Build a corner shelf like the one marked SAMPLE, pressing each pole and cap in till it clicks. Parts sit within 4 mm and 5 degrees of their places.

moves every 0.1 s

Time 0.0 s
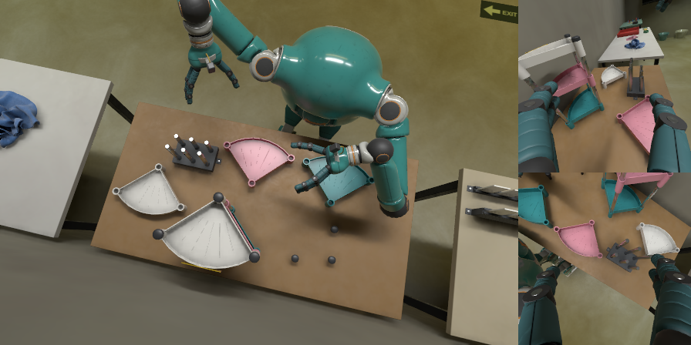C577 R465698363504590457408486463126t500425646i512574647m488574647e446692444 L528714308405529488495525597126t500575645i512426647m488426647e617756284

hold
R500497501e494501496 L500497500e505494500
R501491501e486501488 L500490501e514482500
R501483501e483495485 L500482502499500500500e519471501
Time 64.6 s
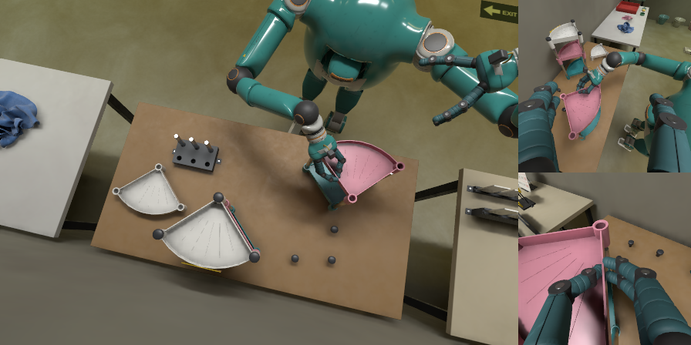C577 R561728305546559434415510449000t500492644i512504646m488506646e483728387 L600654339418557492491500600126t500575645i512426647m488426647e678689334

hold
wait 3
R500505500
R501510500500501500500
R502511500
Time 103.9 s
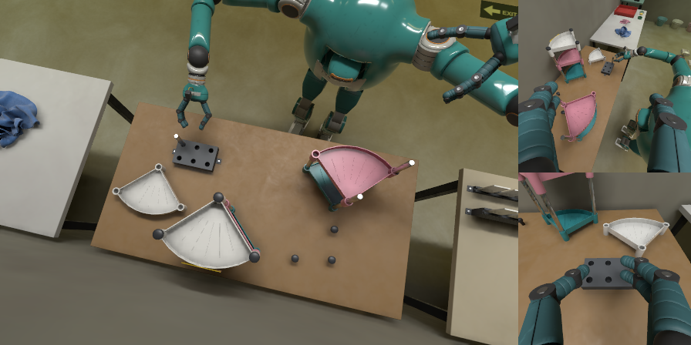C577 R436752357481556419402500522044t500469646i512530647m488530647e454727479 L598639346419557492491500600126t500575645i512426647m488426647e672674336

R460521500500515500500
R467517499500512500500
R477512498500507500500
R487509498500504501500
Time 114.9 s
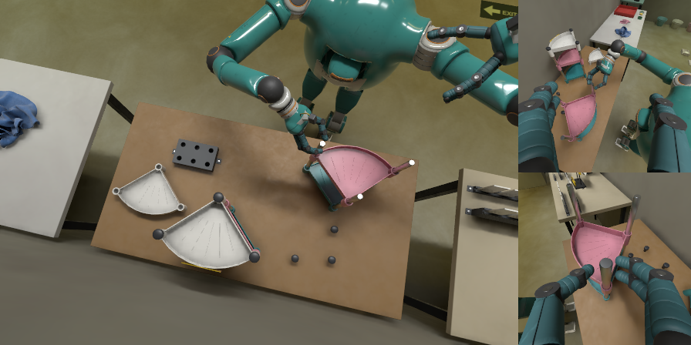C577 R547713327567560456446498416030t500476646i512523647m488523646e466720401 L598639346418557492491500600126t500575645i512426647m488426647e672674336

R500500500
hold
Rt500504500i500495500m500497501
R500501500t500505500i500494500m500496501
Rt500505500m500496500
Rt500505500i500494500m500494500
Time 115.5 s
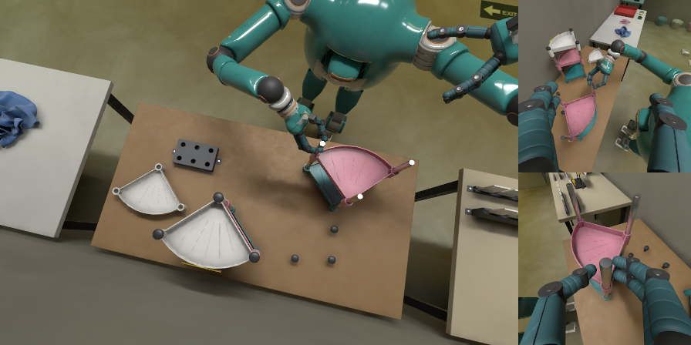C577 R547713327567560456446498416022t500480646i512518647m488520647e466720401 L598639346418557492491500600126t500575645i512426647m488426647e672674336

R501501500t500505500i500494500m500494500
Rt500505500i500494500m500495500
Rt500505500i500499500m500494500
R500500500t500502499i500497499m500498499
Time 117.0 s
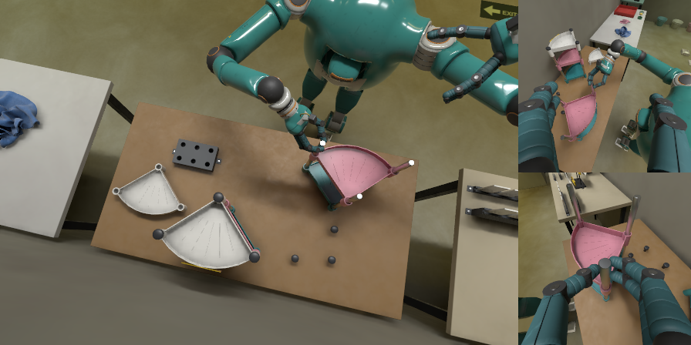C577 R547713327566560456446498416013t500485646i512514647m488514647e467719400 L598639346419557492491500600126t500575645i512426647m488426647e672674336

R500501501t500497500i500503500m500503500
R498493502t500496500i500504500m500504500
R495485503t500492500i500508500m500509500
R492478505t500487500i500514500m500514500
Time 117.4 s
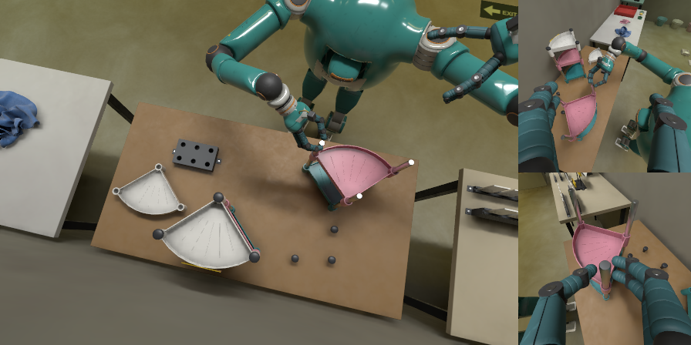C577 R545709328567560456446498416025t500479646i512520647m488520647e466718401 L598639346418557492491500600126t500575645i512426647m488426647e672674336

R489474508i500512499m500511500
R486473509
R484477510t500497500
R487483509i500501500
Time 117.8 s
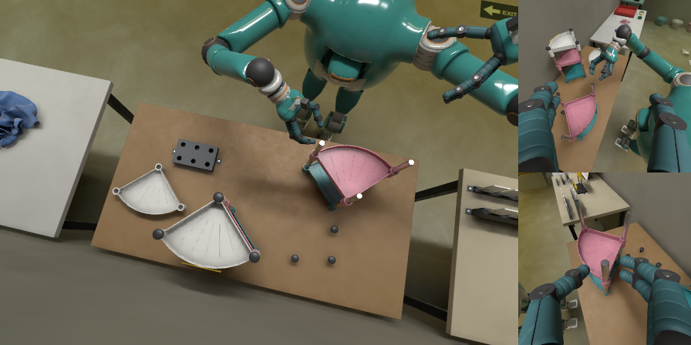C577 R539698332566560456446498416043t500470646i512530646m488529647e464712403 L598639346418557492491500600126t500575645i512426647m488426647e672674336

R491490506t500499500
R496496503
R499499501
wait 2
B500499504
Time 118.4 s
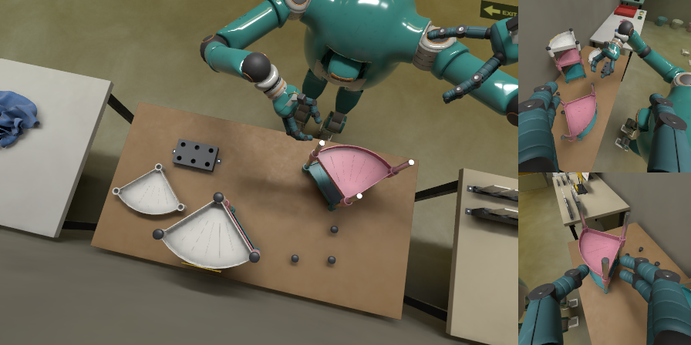C577 R538696334566560456446498416044t500469646i512530647m488529647e463710404 L598639346419557492491500600126t500575645i512426647m488426647e672674336

B500497515
B501495531
B501492546
B501490558
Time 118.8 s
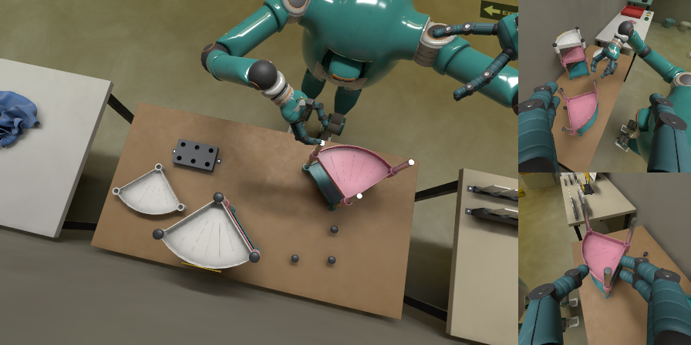C577 R545696330570560462453498412044t500469646i512530647m488530647e464710394 L604639347419557485482500598126t500575645i512426647m488426647e679674344

B501488566
B501488569
B501488568
B502489562
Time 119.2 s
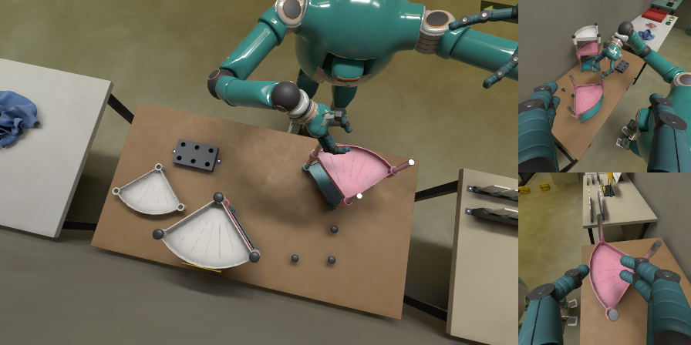C577 R563696325576560477472498404044t500469646i512530647m488530647e471710371 L617639354424557469463500593126t500575645i512426647m488426647e692674366

B501491553
B501493540
B500496525
B500498510
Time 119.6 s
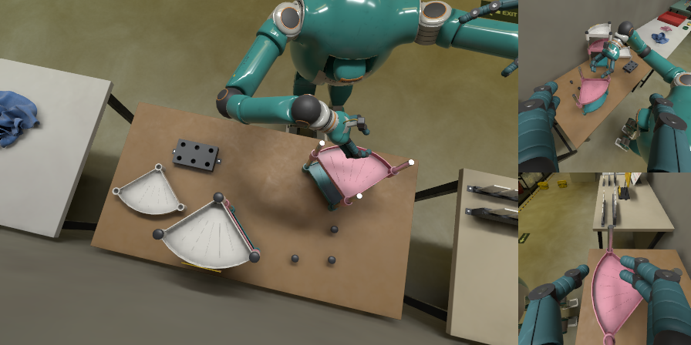C577 R575696323579560487485498401044t500469646i512530647m488530647e478710357 L625639359429557460451500587126t500575645i512426647m488426647e697674381

hold
hold
hold
hold
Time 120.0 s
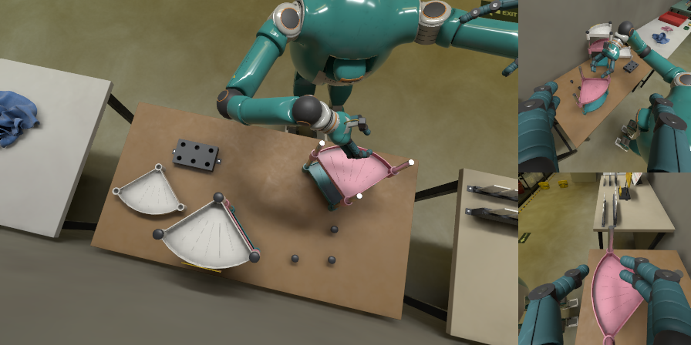C577 R575696323579560487485498401044t500469646i512530647m488530647e478710357 L625639359429557460451500587126t500575645i512426647m488426647e697674381

R499500500t500501500i500499500m500499500
R491500500t500503500i500498500m500498500
R482501501t500507498i500495499m500495499
R471504502500501500500t500503500i500498500m500498500
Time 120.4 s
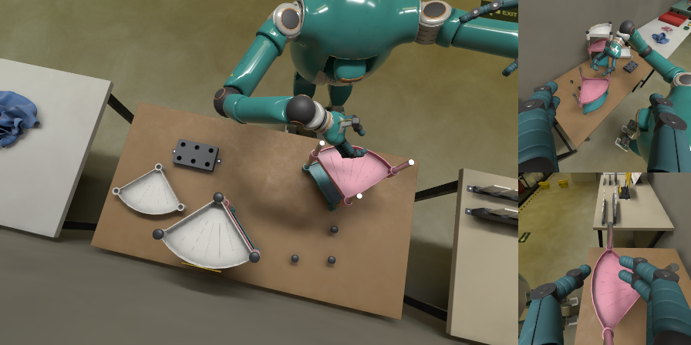C577 R570697324579560487485498401037t500473645i512527646m488527646e475711359 L625639359429557460451500587126t500575645i512426647m488426647e697674381

R461505502t500499500m500501500
R453507501500502500500m500502501
R448509501500503500500i500501500m500501500
R447510502500503500500
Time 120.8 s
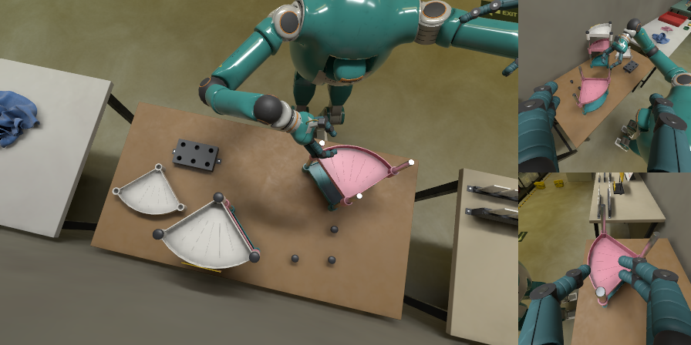C577 R548700324578560483481498402040t500471645i512528646m488528647e462715370 L625639359429557460451500587126t500575645i512426647m488426647e697674381

R447510502500503500500
R447511501500505500500
R447512501500506500500
R447513501499506500500
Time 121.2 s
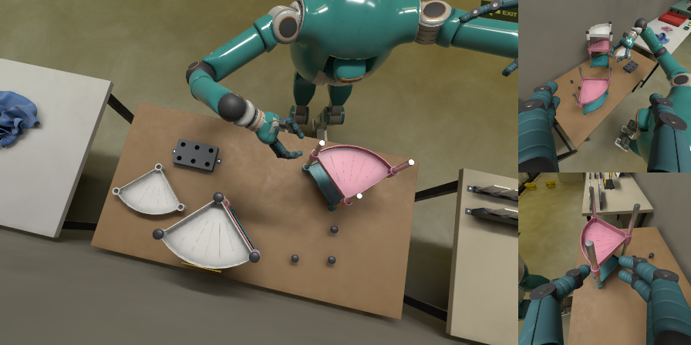C577 R525705324577559477474497404040t500471645i512528646m488528646e451718385 L625639359429557460451500587126t500575645i512426647m488426647e697674381

R448514500499507501500
R449516499500509501500
R450517499500510500500
R451521498499511500500
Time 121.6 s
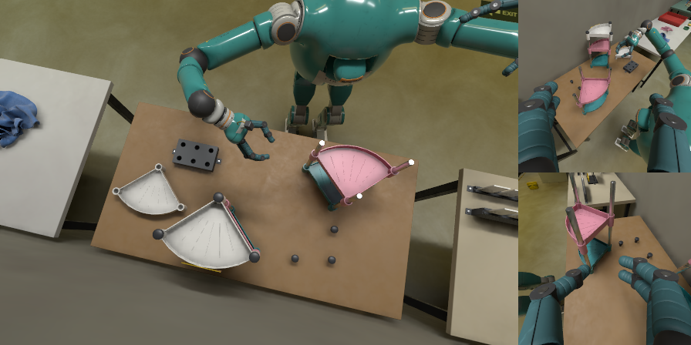C577 R503712323574559466461496408040t500471645i512528646m488528646e444721400 L625639359429557460451500587126t500575645i512426647m488426647e697674381

R451524496499512501500
R453526496500514500500
R455527496500516500500
R455528497499517500500
